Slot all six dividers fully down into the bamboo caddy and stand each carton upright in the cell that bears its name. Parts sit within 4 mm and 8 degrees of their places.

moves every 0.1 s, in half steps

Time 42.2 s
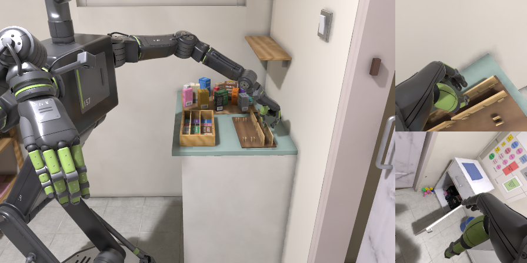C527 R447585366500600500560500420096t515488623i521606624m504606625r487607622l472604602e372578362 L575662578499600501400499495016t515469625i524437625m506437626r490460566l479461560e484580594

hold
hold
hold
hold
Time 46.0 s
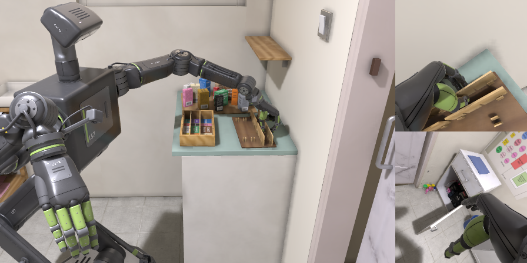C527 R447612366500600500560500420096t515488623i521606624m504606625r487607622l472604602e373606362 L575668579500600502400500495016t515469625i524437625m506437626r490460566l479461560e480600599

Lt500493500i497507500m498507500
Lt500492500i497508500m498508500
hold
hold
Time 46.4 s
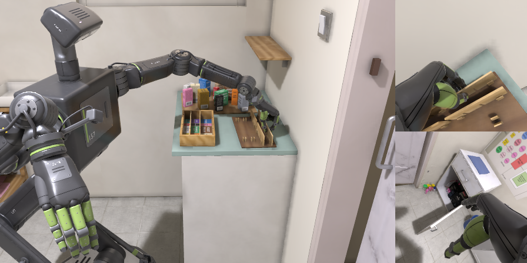C527 R447612366500600500560500420096t515488623i521606624m504606625r487607622l472604602e373606362 L575668579500600502400500495002t515462625i521445626m504445626r490460566l479461560e480600599

Lt500498500
Lt500497499i500502499m500502498
Lt500495498i500503499m500503498
Lt500495498m501503498
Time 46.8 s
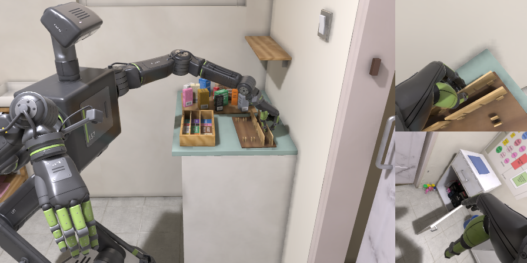C527 R447612366500600500560500420096t515488623i521606624m504606625r487607622l472604602e373606362 L575668579500600502400500495001t515461624i521445625m504445625r490460566l479461560e480600599

Lt500494498i499504499m501503498
Lt500494498
Lt500493498m500503499
Lm499503500
L500496500t500492498m499503501
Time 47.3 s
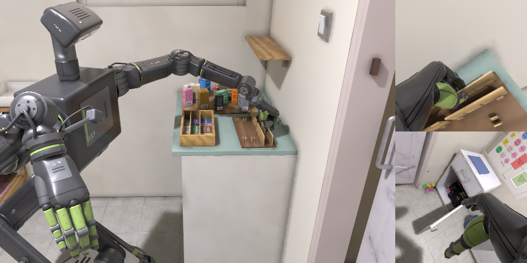C527 R447612366500600500560500420096t515488623i521606624m504606625r487607622l472604602e373606362 L575668579500600502400500495000t515461624i520446626m504446625r490460566l479461560e480600599

L500482500
L499464497
L502452488500492500500
L506448477500484500500
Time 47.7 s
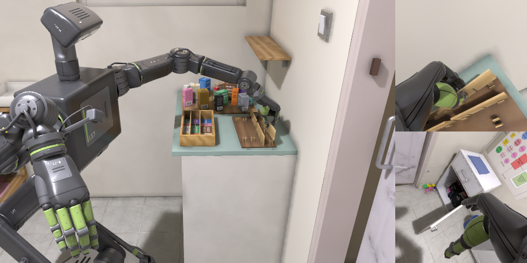C527 R447612366500600500560500420096t515488623i521606624m504606625r487607622l472604602e373606362 L576660577500600502400500491000t514461624i520445626m503446627r490460566l479461560e479598599

L500450468499474502500
R498500499 L489454469499466502500
L473464474500464500500e499476497
L455472483502464501500e489476507
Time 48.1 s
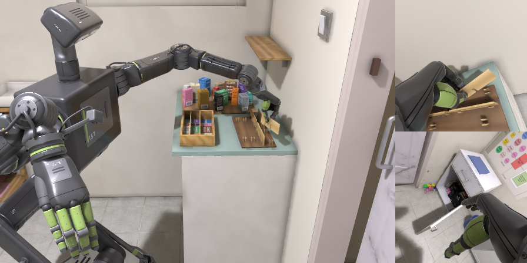C527 R447613366500600500560500420096t515488623i521606624m504606625r487607622l472604602e373606362 L572652571500600501406500467000t514461624i520445626m503446627r490460566l479461560e481593597

L437480492502464501500e479486518
L425488496500464500500e475492523
L415496501499462502500
L410498504499462502500
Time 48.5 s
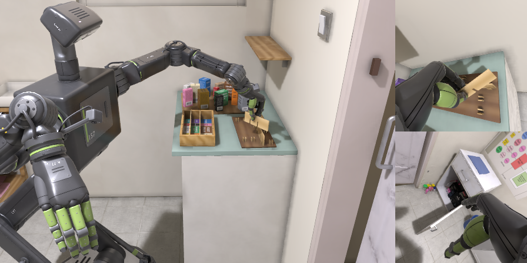C527 R446612366500600500560500420096t515488623i521606624m504606625r487607622l472604602e372606362 L556650571500600501419501442000t514461624i520445626m503446627r490460566l479461560e475591602

L406500504499464502500
L406500504499464502500
L406500504501464503500
L408500505501464503500
